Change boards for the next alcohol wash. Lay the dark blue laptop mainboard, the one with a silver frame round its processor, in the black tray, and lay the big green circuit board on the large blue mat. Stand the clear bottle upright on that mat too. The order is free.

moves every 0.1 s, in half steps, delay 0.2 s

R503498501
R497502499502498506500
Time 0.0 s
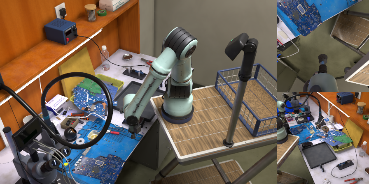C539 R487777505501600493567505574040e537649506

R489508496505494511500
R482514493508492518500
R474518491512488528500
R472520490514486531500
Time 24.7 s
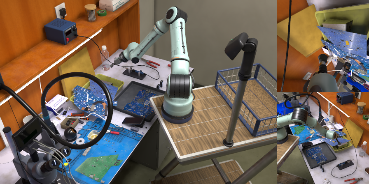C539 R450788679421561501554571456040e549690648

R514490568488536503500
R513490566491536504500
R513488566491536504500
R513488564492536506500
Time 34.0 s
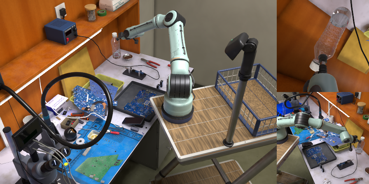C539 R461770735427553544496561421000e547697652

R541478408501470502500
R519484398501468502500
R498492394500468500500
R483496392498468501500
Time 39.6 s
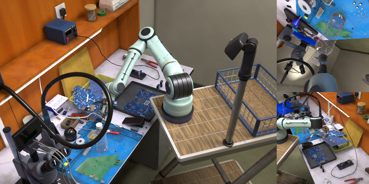C539 R445794553477553418578561517040e516725655

R514464537
R510472528
R506480519
R504490509
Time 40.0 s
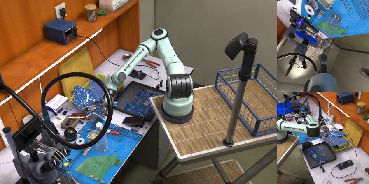C539 R448786563477553418577561517040e530729658

hold
hold
hold
hold
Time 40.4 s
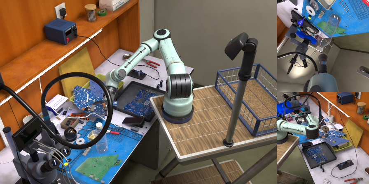C539 R448785564477553418577561517040e532729659

hold
hold
R503496497
hold
R501498497
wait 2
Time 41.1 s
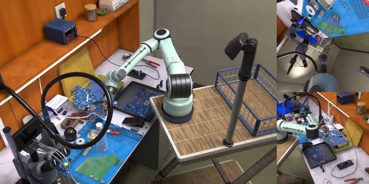C539 R448785564477553418577561518040e532729659

hold
hold
hold
hold
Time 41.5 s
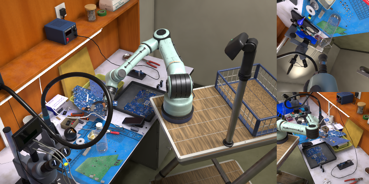C539 R448785564477553418577561518040e532729659

hold
hold
hold
hold
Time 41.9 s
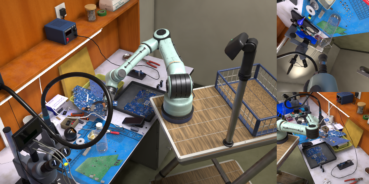C539 R448785564477553418577561518040e532729659

done
